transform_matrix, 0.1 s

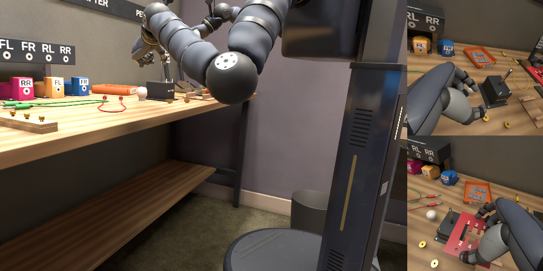R 551 106 931, -19 43 -88, 91 41 0, 49, tips 15 4 125, 15 90 125, 6 45 63, -10 43 56, -22 41 51. L 443 304 892, 33 -75 -58, -91 -41 0, 17, tips 15 -23 124, 16 -67 125, 6 -43 74, -10 -40 66, -21 -39 59. Base. Camera -369 846 882, 71 -67 -22, -67 -74 7
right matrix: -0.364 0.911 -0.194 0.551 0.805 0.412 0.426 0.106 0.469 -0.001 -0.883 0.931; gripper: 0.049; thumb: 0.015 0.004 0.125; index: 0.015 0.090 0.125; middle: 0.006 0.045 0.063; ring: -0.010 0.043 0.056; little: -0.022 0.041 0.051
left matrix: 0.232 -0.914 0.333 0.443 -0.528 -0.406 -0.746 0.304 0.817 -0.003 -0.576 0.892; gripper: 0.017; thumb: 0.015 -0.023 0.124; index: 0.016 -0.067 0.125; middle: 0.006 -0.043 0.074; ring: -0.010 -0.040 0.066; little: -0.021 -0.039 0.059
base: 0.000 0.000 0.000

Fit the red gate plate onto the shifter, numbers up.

right matrix: -0.364 0.911 -0.194 0.557 0.804 0.412 0.428 0.140 0.469 0.000 -0.883 0.933; gripper: 0.034; thumb: 0.016 0.022 0.124; index: 0.016 0.072 0.125; little: -0.021 0.041 0.051
left matrix: 0.232 -0.914 0.333 0.443 -0.528 -0.405 -0.746 0.304 0.817 -0.003 -0.577 0.892; thumb: 0.015 -0.024 0.124; index: 0.015 -0.070 0.125; middle: 0.006 -0.044 0.075
